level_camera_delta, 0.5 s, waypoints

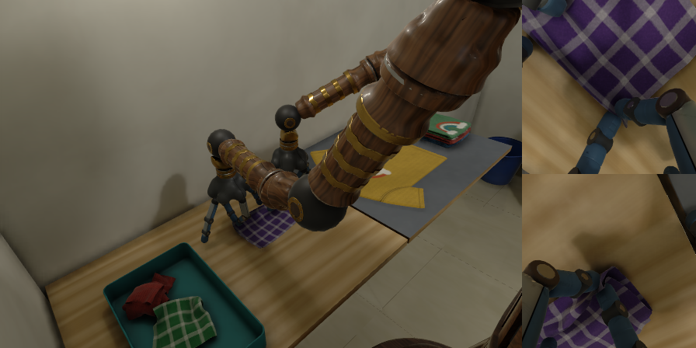R 49 745 971, 0 100 0, 77 0 -64, 0, tips 0 -26 176, 116 0 177, 0 -7 175, -116 0 177. L -145 744 835, 0 100 0, 70 0 -71, 0, tips 0 23 176, 116 0 177, 0 6 174, -121 0 176. Base. Camera 778, -4 57 82, 100 8 0

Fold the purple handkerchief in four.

R504473496t500525485i500500500m500465469r500500500 L503473495502500502500t500475484i501500500m500533470r500500500 B500500500
